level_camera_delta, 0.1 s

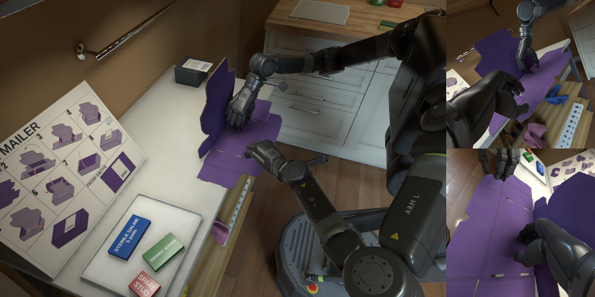R 85 700 833, 0 100 8, -65 6 -75, 26, tips 15 27 124, 21 67 124, 4 68 125, -13 68 121, -27 70 109. L 132 676 638, -16 87 47, 46 49 -74, 28, tips 15 -26 124, 21 -69 125, 4 -68 126, -12 -69 122, -27 -71 109. Base. Camera 1539, 1 70 71, 100 -2 0

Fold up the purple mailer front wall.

R502508499501500499508t499500500i500515502m500500500l500501500 L522506510513502513501t500500500i500500500m500500499r500500500l500500500 B500500500
